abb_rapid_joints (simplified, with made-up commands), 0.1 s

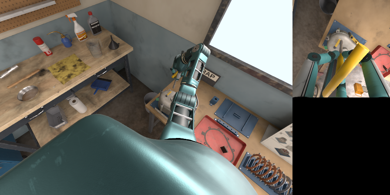R joints -23 51 61 38 -94 120, 580 280 292, 0 1 -100, 3 -100 -1, 7, tips 0 -13 150, 9 5 149, -10 6 150. Torso joints 829. Base. Camera 78 49 889, 36 37 -86, 72 -69 0
MoveAbsJ [-22.5,50.9,61.3,37.5,-94.4,119.5], v10, fine, tool0;
g_MoveTo 7.2;
Set_thumb [0.0,-13.4,150.1];
Set_index [9.1,5.3,149.4];
Set_middle [-10.2,5.9,149.6];
Set_torso [829.2];
Set_base [0.0,0.0,0.0];

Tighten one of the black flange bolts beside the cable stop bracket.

MoveAbsJ [-18.5,54.1,54.6,39.4,-96.1,111.8], v300, fine, tool0;
g_MoveTo 26.8;
Set_thumb [0.0,14.6,130.0];
Set_index [-22.5,-12.5,120.6];
Set_middle [21.8,-13.1,120.6];
